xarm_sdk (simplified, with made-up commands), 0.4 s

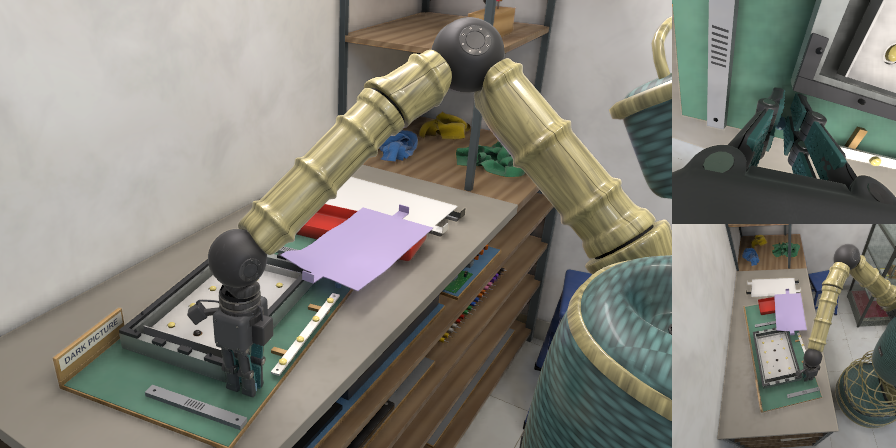R 629 135 29, 0 0 -100, 21 -98 0, 11. Camera 29 712 741, 52 -72 -46, -80 -59 1
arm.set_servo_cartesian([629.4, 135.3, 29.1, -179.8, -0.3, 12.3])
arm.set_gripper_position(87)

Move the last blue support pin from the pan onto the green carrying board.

arm.set_servo_cartesian([629.5, 135.2, 29.0, -179.8, -0.3, 12.3])
arm.set_gripper_position(195)
